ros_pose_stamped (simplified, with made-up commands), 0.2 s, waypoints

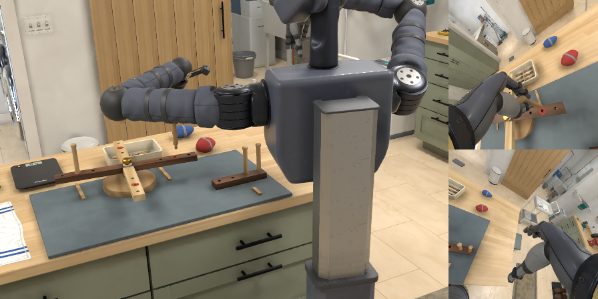R 466 -45 1353, 0 0 -100, 100 0 0, 96, tips 15 -12 123, 21 106 124, 4 106 125, -13 107 122, -28 104 102. L 566 350 1127, -1 0 -100, -91 -41 1, 6, tips 16 -34 124, 25 -54 126, 6 -56 125, -10 -42 56, -22 -41 51. Base. Camera -1292 456 1771, 91 -13 -38, -16 -99 -5
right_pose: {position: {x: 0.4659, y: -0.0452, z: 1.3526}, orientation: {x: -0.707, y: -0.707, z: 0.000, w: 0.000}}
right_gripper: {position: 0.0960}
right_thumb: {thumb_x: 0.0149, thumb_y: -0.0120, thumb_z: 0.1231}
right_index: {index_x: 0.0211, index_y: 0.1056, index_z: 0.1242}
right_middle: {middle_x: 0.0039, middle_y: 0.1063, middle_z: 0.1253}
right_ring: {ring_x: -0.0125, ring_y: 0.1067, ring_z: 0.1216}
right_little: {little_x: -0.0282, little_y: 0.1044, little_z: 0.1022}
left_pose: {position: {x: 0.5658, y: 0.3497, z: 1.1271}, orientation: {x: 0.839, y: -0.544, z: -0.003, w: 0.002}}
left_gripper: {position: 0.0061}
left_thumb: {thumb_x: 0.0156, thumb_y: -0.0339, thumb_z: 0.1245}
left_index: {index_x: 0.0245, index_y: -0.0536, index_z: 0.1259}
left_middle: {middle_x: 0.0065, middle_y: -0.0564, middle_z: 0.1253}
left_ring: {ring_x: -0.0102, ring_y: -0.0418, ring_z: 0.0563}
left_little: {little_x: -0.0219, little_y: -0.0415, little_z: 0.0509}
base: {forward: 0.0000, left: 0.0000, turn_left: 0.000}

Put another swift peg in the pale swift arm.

right_pose: {position: {x: 0.4661, y: -0.0451, z: 1.3527}, orientation: {x: -0.707, y: -0.707, z: 0.000, w: 0.000}}
left_pose: {position: {x: 0.5966, y: 0.3981, z: 1.1319}, orientation: {x: 0.839, y: -0.544, z: -0.002, w: -0.001}}
left_gripper: {position: 0.0000}
left_thumb: {thumb_x: 0.0177, thumb_y: -0.0454, thumb_z: 0.1212}
left_index: {index_x: 0.0227, index_y: -0.0471, index_z: 0.1233}
left_middle: {middle_x: 0.0063, middle_y: -0.0504, middle_z: 0.1222}
left_ring: {ring_x: -0.0106, ring_y: -0.0421, ring_z: 0.0560}
left_little: {little_x: -0.0214, little_y: -0.0411, little_z: 0.0512}
